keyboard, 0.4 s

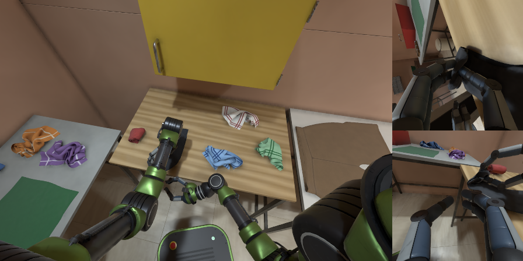R -130 795 245, -92 21 34, 29 -26 92, 14, tips 0 -16 145, 12 15 147, -12 15 147. L -210 777 357, -65 60 -47, 48 80 36, 1, tips 0 8 143, 12 -10 145, -12 -10 145. Base. Head -9 54. Camera 1595, 0 81 58, 100 0 0

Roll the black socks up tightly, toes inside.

L> d1 f5 w1 i7 l10 x1
